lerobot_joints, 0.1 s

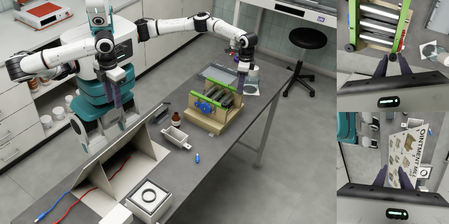R joints 136 42 -103 98 -54 103 144, 400 -200 315, 0 0 -100, 100 4 1, 40. L joints 105 43 -100 56 -81 96 -138, 579 395 162, 1 0 -100, -50 87 0, 37. Torso joints 378. Base. Camera 1238 -719 1122, -54 52 -66, 69 72 0
{"right_j1.pos": 135.5, "right_j2.pos": 41.6, "right_j3.pos": -103.1, "right_j4.pos": 97.5, "right_j5.pos": -54.4, "right_j6.pos": 102.9, "right_j7.pos": 144.2, "right_grip.pos": 31, "left_j1.pos": 105.3, "left_j2.pos": 43.1, "left_j3.pos": -100.0, "left_j4.pos": 55.9, "left_j5.pos": -81.4, "left_j6.pos": 96.4, "left_j7.pos": -137.6, "left_grip.pos": 29, "t1.pos": 377.8, "forward.pos": 0.0, "left.pos": 0.0, "turn_left.pos": 0.0}

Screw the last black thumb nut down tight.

{"right_j1.pos": 135.5, "right_j2.pos": 41.6, "right_j3.pos": -103.1, "right_j4.pos": 97.5, "right_j5.pos": -54.4, "right_j6.pos": 102.9, "right_j7.pos": 144.2, "right_grip.pos": 31, "left_j1.pos": 105.3, "left_j2.pos": 43.2, "left_j3.pos": -100.0, "left_j4.pos": 55.9, "left_j5.pos": -81.4, "left_j6.pos": 96.3, "left_j7.pos": -137.6, "left_grip.pos": 31, "t1.pos": 377.8, "forward.pos": 0.0, "left.pos": 0.0, "turn_left.pos": 0.0}
